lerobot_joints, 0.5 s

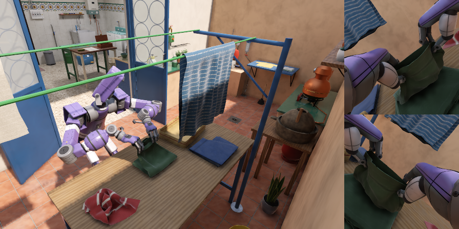R joints 108 43 -65 123 29 -68 59, 598 -43 134, 48 18 -86, 80 30 51, 0, tips 17 47 120, 22 61 126, 3 58 125, -13 54 122. L joints 109 50 -66 126 31 -64 60, 592 82 133, 48 -17 -86, -81 28 -51, 0, tips 15 -46 121, 23 -60 126, 4 -59 125, -13 -52 122. Torso joints 262. Base. Camera 1382 -717 995, -54 68 -50, 77 63 4
{"right_j1.pos": 108.2, "right_j2.pos": 42.6, "right_j3.pos": -65.0, "right_j4.pos": 122.9, "right_j5.pos": 29.1, "right_j6.pos": -67.7, "right_j7.pos": 58.5, "right_grip.pos": 0, "right_thumb_x.pos": 17.5, "right_thumb_y.pos": 47.0, "right_thumb_z.pos": 120.4, "right_index_x.pos": 21.8, "right_index_y.pos": 61.5, "right_index_z.pos": 126.4, "right_middle_x.pos": 3.3, "right_middle_y.pos": 57.7, "right_middle_z.pos": 124.7, "right_ring_x.pos": -12.7, "right_ring_y.pos": 53.6, "right_ring_z.pos": 122.4, "left_j1.pos": 109.2, "left_j2.pos": 50.3, "left_j3.pos": -66.3, "left_j4.pos": 125.9, "left_j5.pos": 31.1, "left_j6.pos": -64.4, "left_j7.pos": 60.0, "left_grip.pos": 0, "left_thumb_x.pos": 15.0, "left_thumb_y.pos": -46.2, "left_thumb_z.pos": 121.1, "left_index_x.pos": 22.5, "left_index_y.pos": -60.5, "left_index_z.pos": 126.3, "left_middle_x.pos": 3.7, "left_middle_y.pos": -59.4, "left_middle_z.pos": 125.4, "left_ring_x.pos": -12.9, "left_ring_y.pos": -52.4, "left_ring_z.pos": 122.1, "t1.pos": 261.7, "forward.pos": 0.0, "left.pos": 0.0, "turn_left.pos": 0.0}

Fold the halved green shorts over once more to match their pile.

{"right_j1.pos": 104.7, "right_j2.pos": 45.0, "right_j3.pos": -67.6, "right_j4.pos": 129.5, "right_j5.pos": 25.1, "right_j6.pos": -70.2, "right_j7.pos": 62.8, "right_grip.pos": 0, "right_thumb_x.pos": 20.5, "right_thumb_y.pos": 75.0, "right_thumb_z.pos": 103.4, "right_index_x.pos": 19.5, "right_index_y.pos": 34.3, "right_index_z.pos": 113.9, "right_middle_x.pos": 4.5, "right_middle_y.pos": 47.8, "right_middle_z.pos": 119.5, "right_ring_x.pos": -12.4, "right_ring_y.pos": 52.7, "right_ring_z.pos": 121.6, "left_j1.pos": 105.8, "left_j2.pos": 53.0, "left_j3.pos": -68.7, "left_j4.pos": 132.6, "left_j5.pos": 27.2, "left_j6.pos": -66.3, "left_j7.pos": 64.0, "left_grip.pos": 0, "left_thumb_x.pos": 20.2, "left_thumb_y.pos": -75.6, "left_thumb_z.pos": 103.4, "left_index_x.pos": 19.2, "left_index_y.pos": -32.8, "left_index_z.pos": 113.2, "left_middle_x.pos": 4.7, "left_middle_y.pos": -46.8, "left_middle_z.pos": 119.1, "left_ring_x.pos": -12.9, "left_ring_y.pos": -52.3, "left_ring_z.pos": 122.1, "t1.pos": 261.9, "forward.pos": 0.1, "left.pos": 0.0, "turn_left.pos": 0.0}
